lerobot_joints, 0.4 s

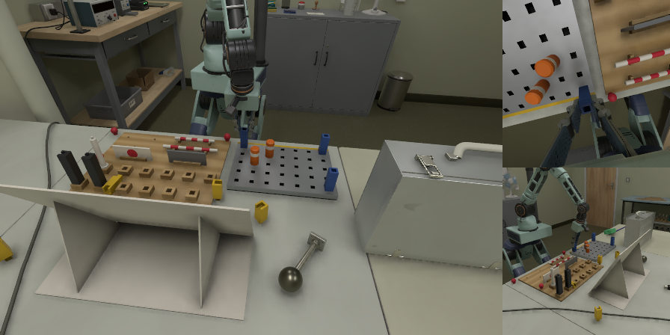R joints -24 30 4 116 5 52 16, 331 190 83, -30 -5 -95, 15 -99 0, 23. Torso joints 279. Base. Camera 1054 395 533, -76 -18 -63, -26 97 3
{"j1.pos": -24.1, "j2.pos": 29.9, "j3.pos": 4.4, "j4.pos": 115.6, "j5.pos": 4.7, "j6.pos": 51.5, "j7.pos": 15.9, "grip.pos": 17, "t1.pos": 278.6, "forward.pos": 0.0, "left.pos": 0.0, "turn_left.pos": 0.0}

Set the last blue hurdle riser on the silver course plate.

{"j1.pos": -24.1, "j2.pos": 29.9, "j3.pos": 4.4, "j4.pos": 115.6, "j5.pos": 4.7, "j6.pos": 51.5, "j7.pos": 15.9, "grip.pos": 25, "t1.pos": 278.6, "forward.pos": 0.0, "left.pos": 0.0, "turn_left.pos": 0.0}
